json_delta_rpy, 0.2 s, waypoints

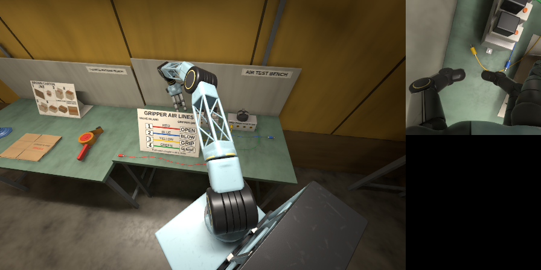R 881 -328 975, -17 -24 -96, -85 53 2, 32, tips 0 -29 158, 30 125 157, 0 27 160, -30 123 158. Base. Camera 2 155 1708, 52 -41 -75, -62 -78 0

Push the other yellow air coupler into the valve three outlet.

{"arm": {"position": {"x": -3.9, "y": -2.0, "z": -9.2}, "grip": 0.22, "thumb": {"thumb_x": 0.0, "thumb_y": -1.0, "thumb_z": 0.0}, "middle": {"middle_x": 0.0, "middle_y": 1.0, "middle_z": 0.0}, "ring": {"ring_x": 0.0, "ring_y": 1.5, "ring_z": -1.0}}}
